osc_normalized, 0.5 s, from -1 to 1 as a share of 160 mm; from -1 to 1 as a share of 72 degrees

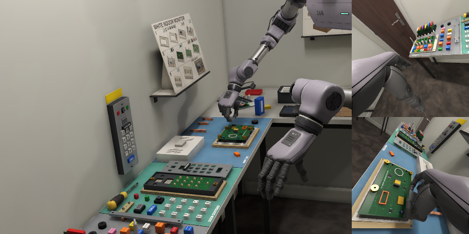R 261 -469 68, 1 -1 -100, 89 46 0, 14, tips 15 26 108, 22 65 110, 5 44 63, -12 42 56, -28 40 51. L 593 424 223, 0 0 -100, -100 0 0, 96, tips 15 12 123, 26 -105 124, 5 -106 125, -16 -106 122, -40 -102 103. Base. Camera 1113 1197 706, -31 -90 -30, -93 36 -11

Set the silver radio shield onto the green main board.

[-0.059, 0.035, -0.133, -0.001, 0.001, 0.114, 1.00, 0.000, 0.000, 0.000, 0.000, 0.000, 0.000, 0.000, 0.000, 0.000, 0.000, 0.000, 0.000, 0.000, 0.000, 0.000, 0.000, 0.000, 0.000, 0.000, 0.000, 0.000, -1.00, 0.000, 0.000, 0.000, 0.000, 0.000, 0.000, 0.000, 0.000, 0.000, 0.000, 0.000, 0.000, 0.000, 0.000, 0.000, 0.000, 0.000, 0.000]
